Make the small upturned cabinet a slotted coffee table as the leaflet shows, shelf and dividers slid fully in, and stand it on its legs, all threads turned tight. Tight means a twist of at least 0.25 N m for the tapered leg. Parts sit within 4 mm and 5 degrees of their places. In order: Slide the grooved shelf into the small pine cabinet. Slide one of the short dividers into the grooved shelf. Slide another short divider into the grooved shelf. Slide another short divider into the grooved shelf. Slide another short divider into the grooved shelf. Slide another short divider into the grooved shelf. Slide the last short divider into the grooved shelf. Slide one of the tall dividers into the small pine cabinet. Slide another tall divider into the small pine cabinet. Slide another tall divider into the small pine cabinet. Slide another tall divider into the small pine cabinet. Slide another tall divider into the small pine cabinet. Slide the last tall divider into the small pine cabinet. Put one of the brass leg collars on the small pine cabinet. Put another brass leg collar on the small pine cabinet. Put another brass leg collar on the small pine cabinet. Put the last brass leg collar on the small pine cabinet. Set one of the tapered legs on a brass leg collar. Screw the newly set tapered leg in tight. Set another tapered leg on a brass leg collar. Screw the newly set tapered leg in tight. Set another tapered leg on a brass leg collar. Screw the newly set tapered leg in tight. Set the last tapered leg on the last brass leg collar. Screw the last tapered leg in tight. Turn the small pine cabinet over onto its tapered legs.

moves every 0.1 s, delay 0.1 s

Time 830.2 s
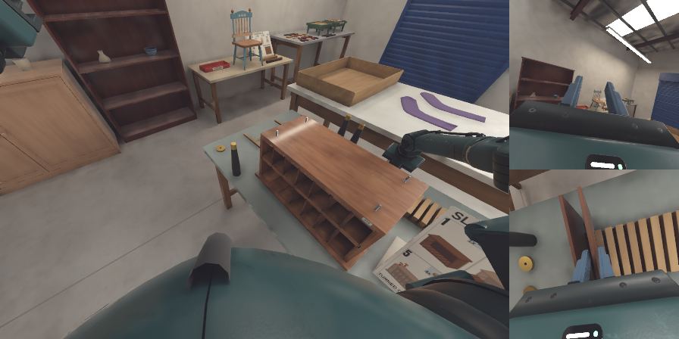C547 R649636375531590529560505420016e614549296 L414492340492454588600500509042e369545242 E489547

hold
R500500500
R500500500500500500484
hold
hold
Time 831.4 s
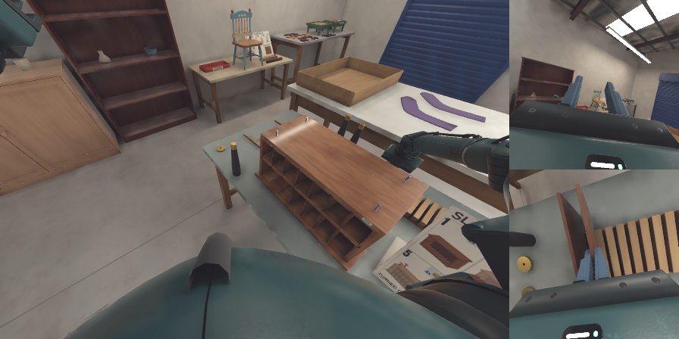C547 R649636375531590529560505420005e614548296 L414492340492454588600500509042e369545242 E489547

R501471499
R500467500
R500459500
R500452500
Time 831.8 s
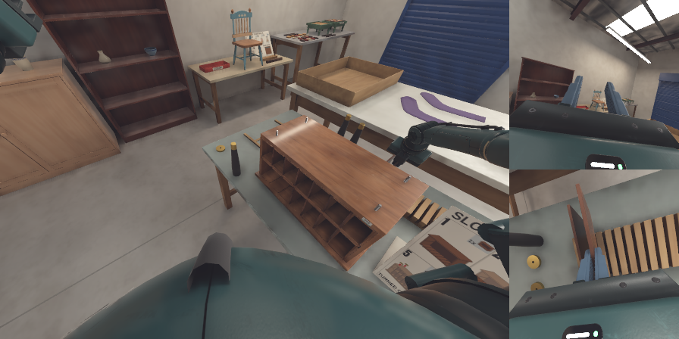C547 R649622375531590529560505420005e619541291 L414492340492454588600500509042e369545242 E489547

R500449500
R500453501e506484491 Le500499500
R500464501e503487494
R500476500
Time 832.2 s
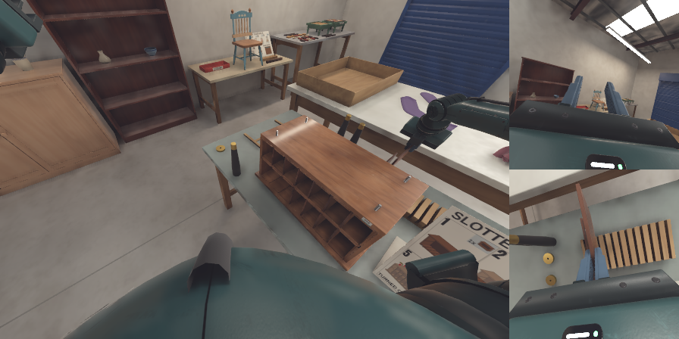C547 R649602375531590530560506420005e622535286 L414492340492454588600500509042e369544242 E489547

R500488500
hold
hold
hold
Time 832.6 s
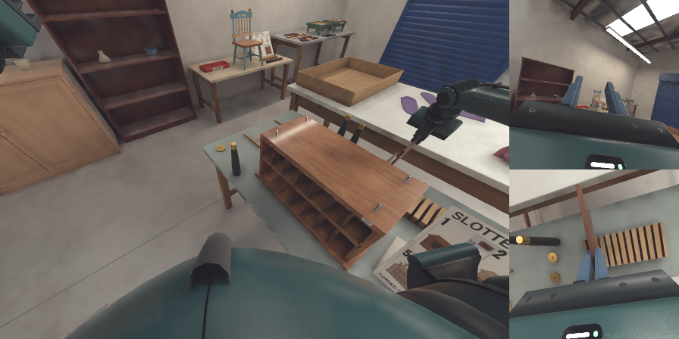C547 R649597375531590529560505420005e623534286 L414492340492454588600500509042e369544242 E489547

hold
R495488499
R489476497
R484463496
R480456495
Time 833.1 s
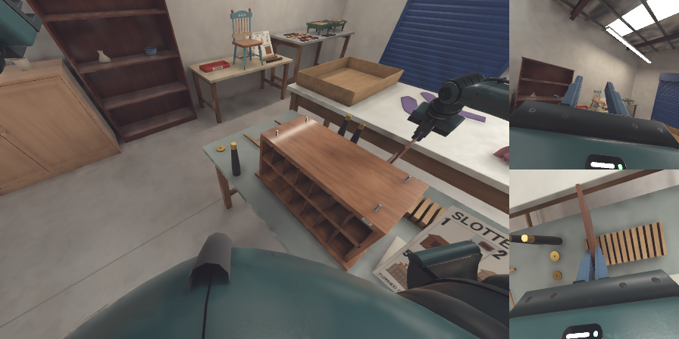C547 R646590374531590529560505420005e624532283 L414492340492454588600500509042e369544242 E489547

R476452494
R473454492
R465463491499500499500e500490497
R456473490e498488501
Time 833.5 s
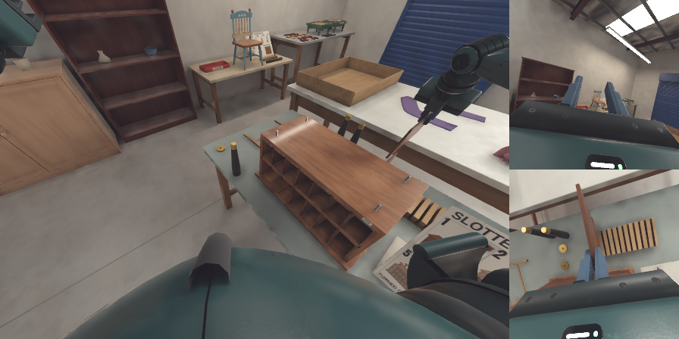C547 R635571372531590530560506420005e625528281 L414492340492454588600500509042e369544242 E489547

R450485488
R448495487499501500500
R447500487
R446501487
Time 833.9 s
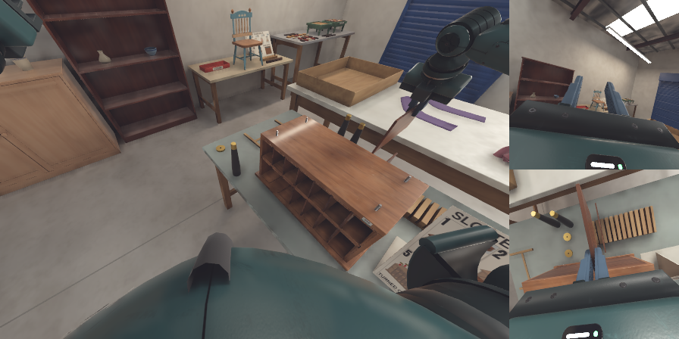C547 R614565367532590529559505420005e624526283 L414492340492454588600500509042e369544242 E489547

R445500487499500500500
R446501487e488490516
R446501487e485488518
R446500487499500500500e483489520
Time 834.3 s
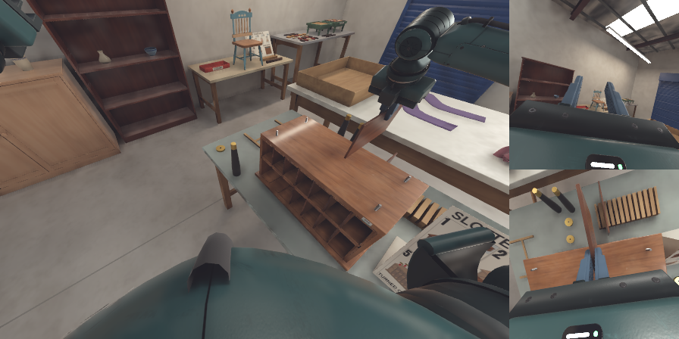C547 R590565361532590528559504419005e619522289 L414492340492454588600500509042e369544242 E489547

R447500487e479490523
R447501487e477487522
R447501487
R447500487499500500500
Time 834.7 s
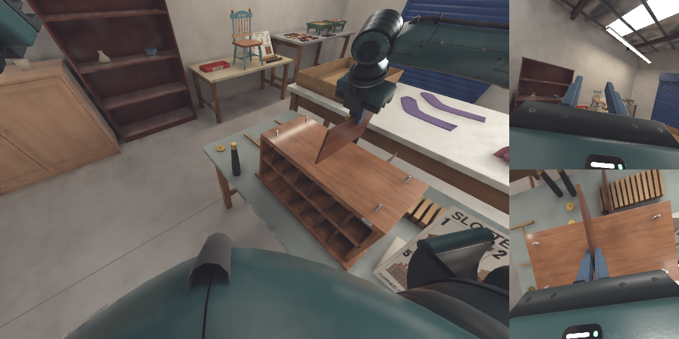C547 R567565355533591527559503419005e609517299 L414492340492454588600500509042e369544242 E489547

R446500487
R446500487e463489523
R447500487e460489521
R448500488e458491519
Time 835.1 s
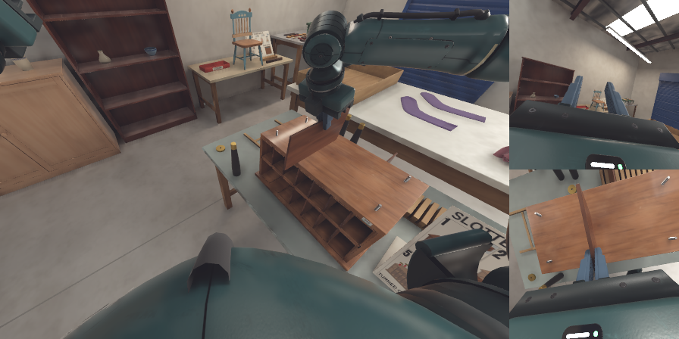C547 R543565349533591526559502419005e592512309 L414492340492454588600500509042e369544242 E489547

R447500488499501500500e456494518
R447500487e452488513
R447503487e451485508
R450508488e453493507
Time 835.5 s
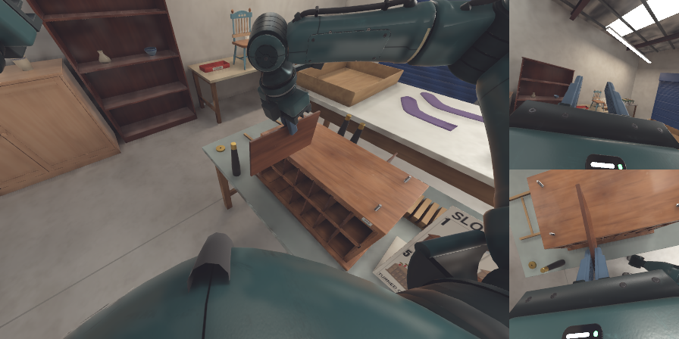C547 R520566344533591524558501419005e571508315 L414492340492454588600500509042e369544242 E489547

R459523491e461507508
R471539493e470518509
R485550497e482524509
R495553499e491525508
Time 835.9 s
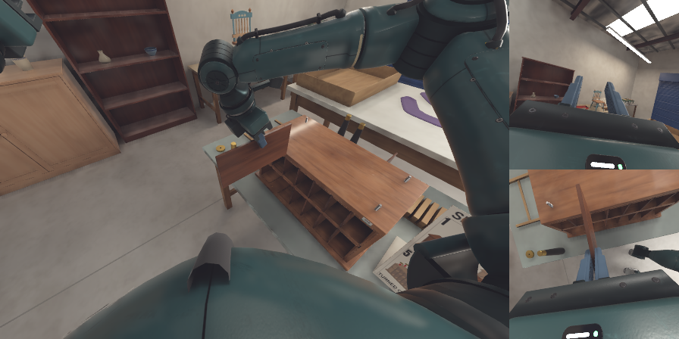C547 R504578340533591524558501419005e558514319 L414492340492454588600500509042e369544242 E489547

R500555500e495530508
R501554500e496536508
R501555500e495536506
R500554501e492530503
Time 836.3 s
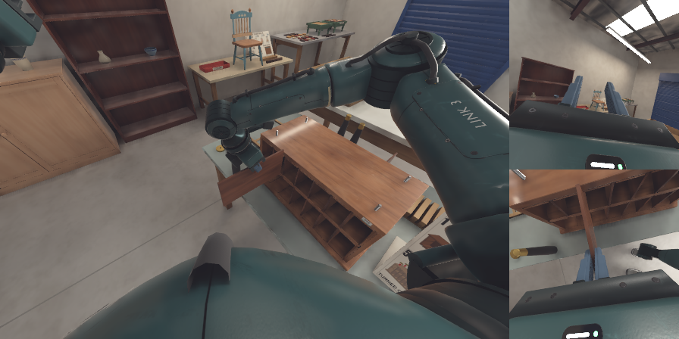C547 R504602340533591524558500418005e555529322 L414492340492454588600500509042e369545242 E489547

R500553500
R500547500
R500536500
R499524500
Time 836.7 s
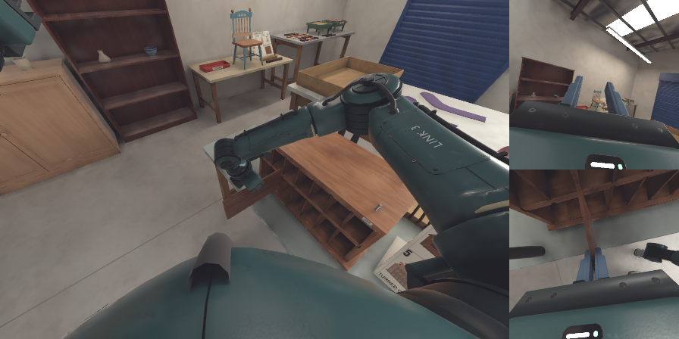C547 R504624340533591524558500418005e551540322 L414492340492454588600500509042e369544242 E489547

R500513500
hold
hold
hold
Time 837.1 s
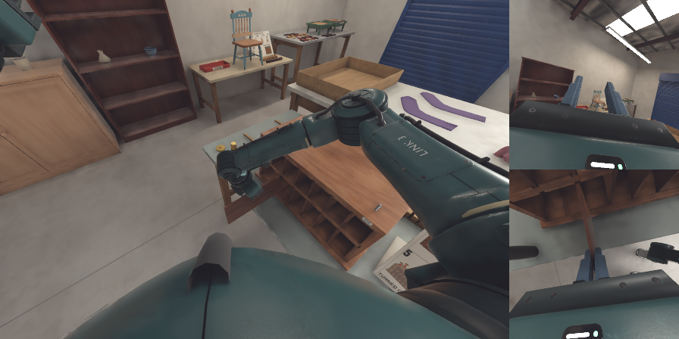C547 R504628340533591524558501419005e551542322 L414492340492454588600500509042e369544242 E489547

hold
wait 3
R502503503499500500500
R503505506
R502504505
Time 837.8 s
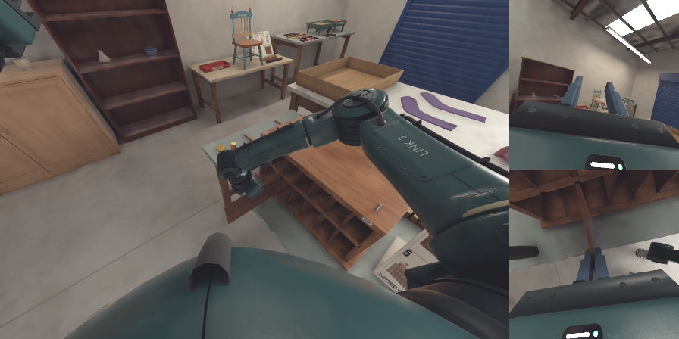C547 R504629341533591523558500419005e551543322 L414492340492454588600500509042e369544242 E489547

R501501502
hold
hold
hold
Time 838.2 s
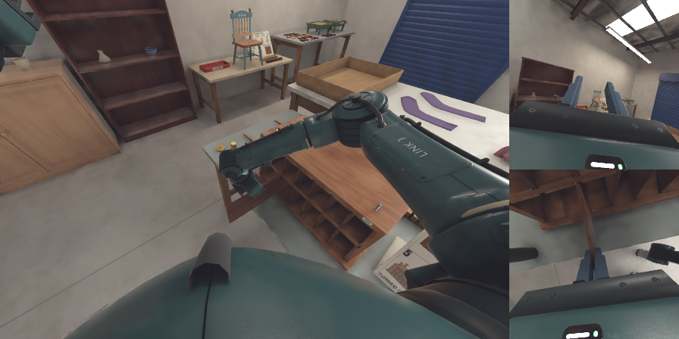C547 R505630342533591524558500419005e551543322 L414492340492454588600500509042e369544242 E489547

R500502501
R501504501500501501500
R502505501
R502505501
R502505501e498500500
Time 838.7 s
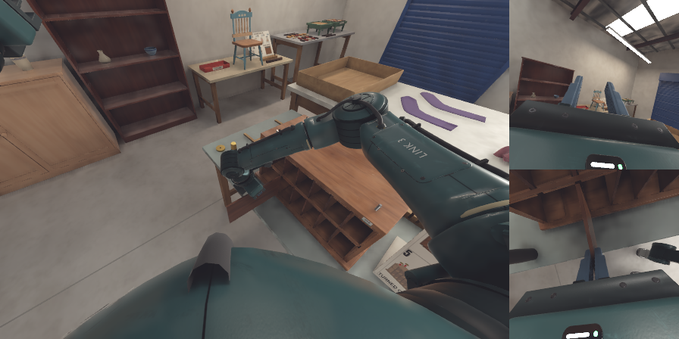C547 R505632342533592523557500418005e552544322 L414492340492454588600500509042e369544242 E489547

R501505501
R501505502500500501500
R502505501
R503503502
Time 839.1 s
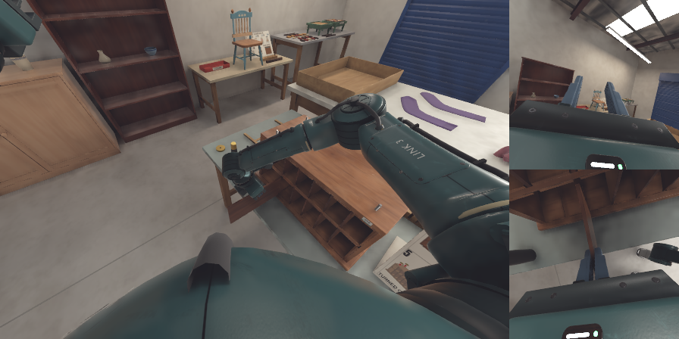C547 R506634343532592523557501418005e552545322 L414492340492454588600500509042e369544242 E489547

R504503502
R505503504
R500500500500500500500
R498501498499500501500
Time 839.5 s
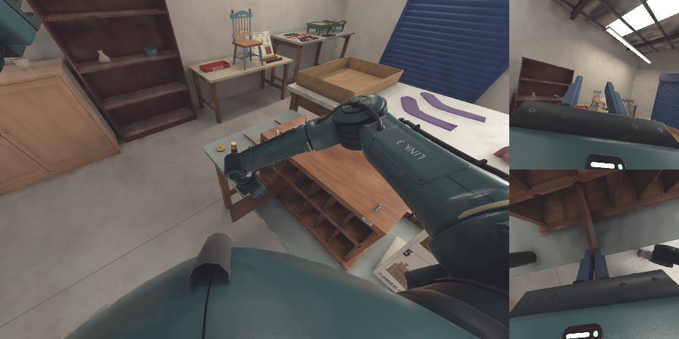C547 R507634344533591524557501418005e552545322 L414492340492454588600500509042e369544242 E489547

hold
hold
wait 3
R501502501
R503502502
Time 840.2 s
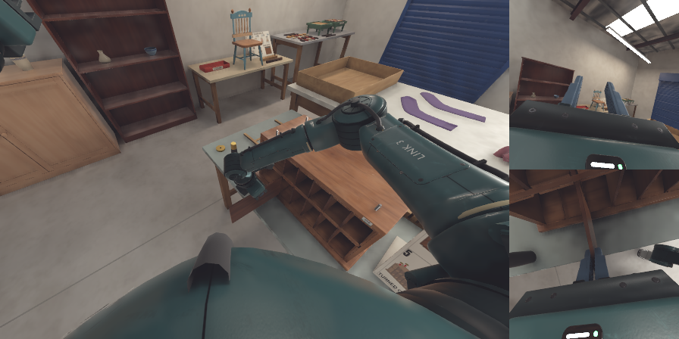C547 R507634344533591524557501418005e552545322 L414492340492454588600500509042e369544242 E489547

R504502503
R505502503
R505502503
R505502503
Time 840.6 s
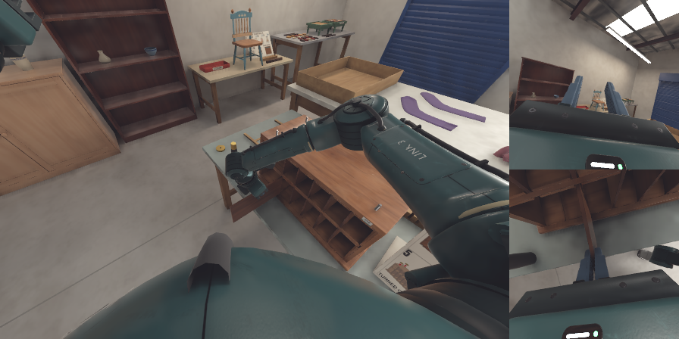C547 R508634345533592524557501418005e554545322 L414492340492454588600500509042e369544242 E489547

R505502503
R505501503
R506501504
R505501504499500500500
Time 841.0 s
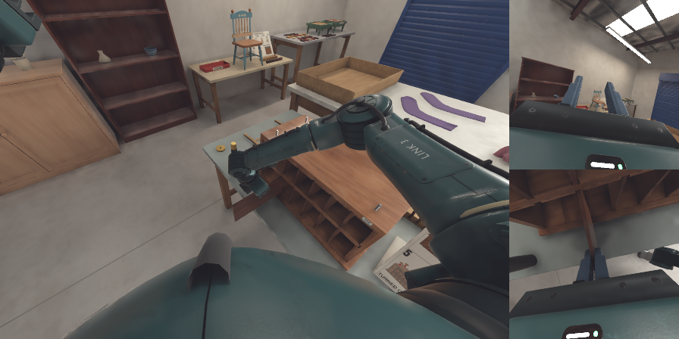C547 R510634346532592524557501418005e555545322 L414492340492454588600500509042e369544242 E489547

R503501502
R502501501
hold
hold
R507501504
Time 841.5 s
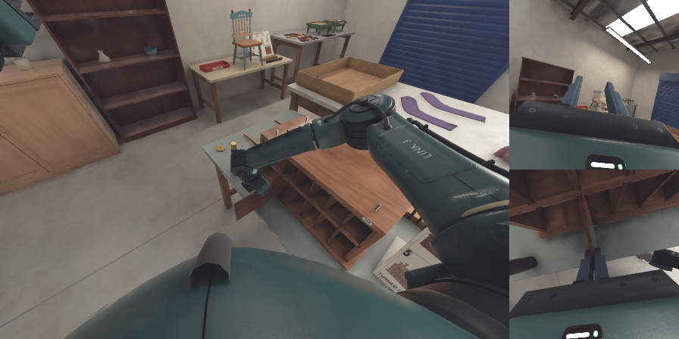C547 R511634346532592523558500418005e556545322 L414492340492454588600500509042e369544242 E489547

R513501508
R516501511
R516501511
R519502513
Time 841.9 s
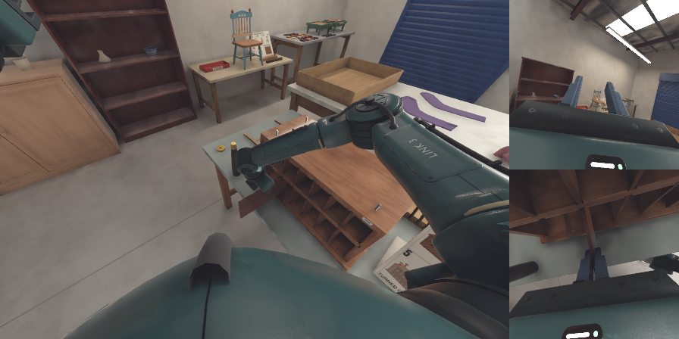C547 R516634350532592523558501418005e561544322 L414492340492454588600500509042e369544242 E489547

R521502515e511496500
R521502514e510496500
R517502511e511500499
R511502507e507500499
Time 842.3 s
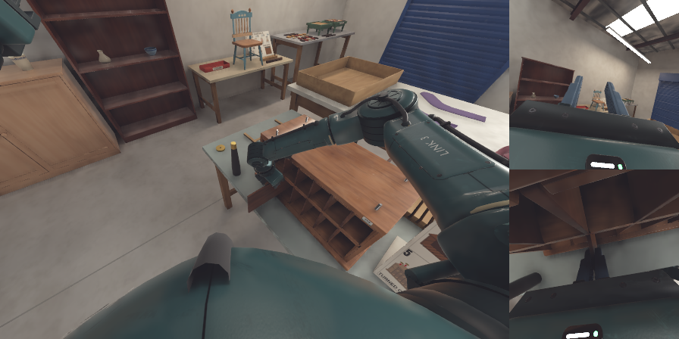C547 R524634356532592523558501418005e566542322 L414491340492454588600500509042e369544243 E489547

R504502502500500499515e500502500
Re499502500
hold
hold
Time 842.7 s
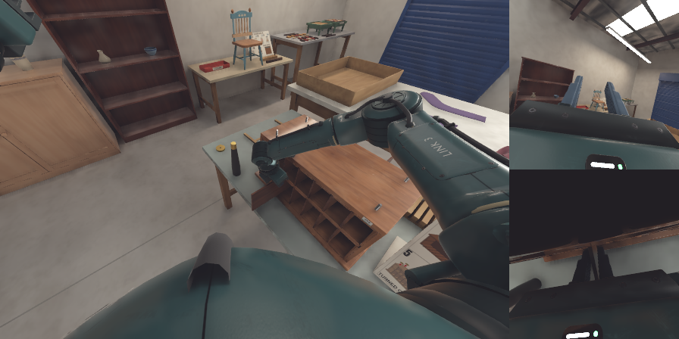C547 R526635357533591523558500418020e566543322 L414491340492454588600500509042e369544242 E489547

R499500499
R491500494
R480501487501500499500
R470501479
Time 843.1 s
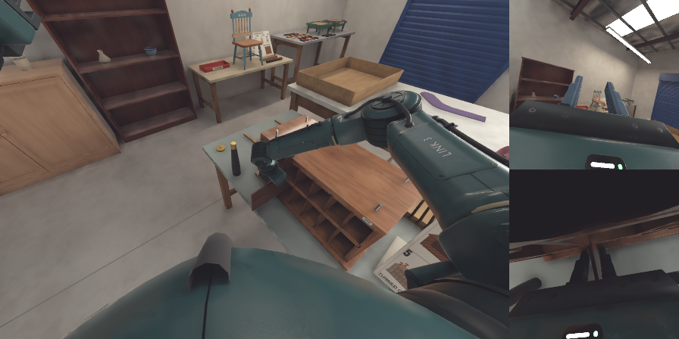C547 R523635355533591523557500418020e563544322 L414491340492454588600500509042e369544242 E489547

R462502474502500498500e468505500
R458502471502500497500e459505499
R458502470502500497500e459508496
R461501473502500498500e463510494
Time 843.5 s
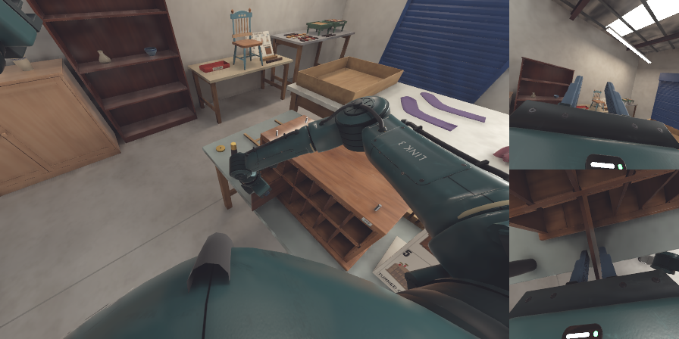C547 R507635343536589526558500418020e547546322 L414491340492454588600500509042e369544242 E489547

R467501476502500498500e467507493
R483504479e479506495
R501504484501500498500
R515503498
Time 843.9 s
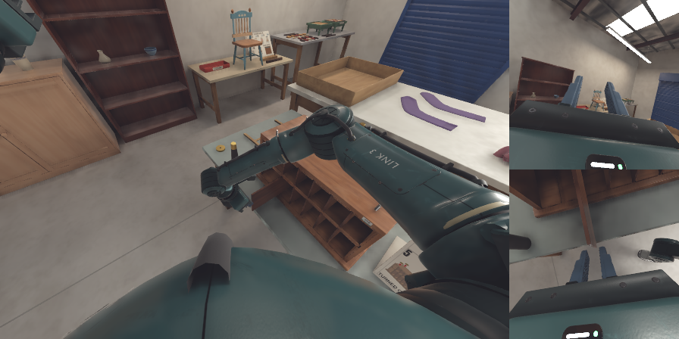C547 R496637333539588528557500418020e539550319 L414492340492454588600500509042e369544242 E489547

R522501511
R525500518
R525501518
R525500517
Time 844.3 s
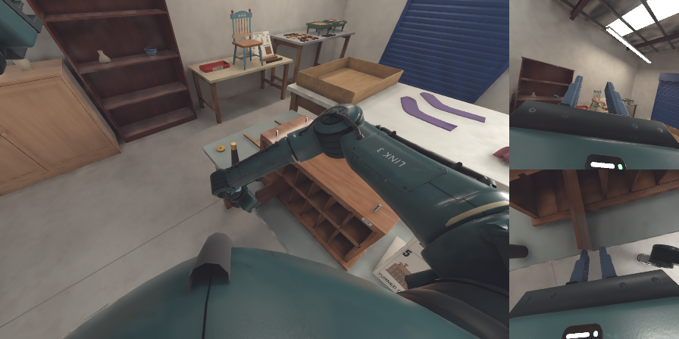C547 R505638338540587528557500418020e547548321 L414492340492454588600500509042e369544242 E489547

R525500517
R525500518
R525500518e526503500
R524500517e523501500
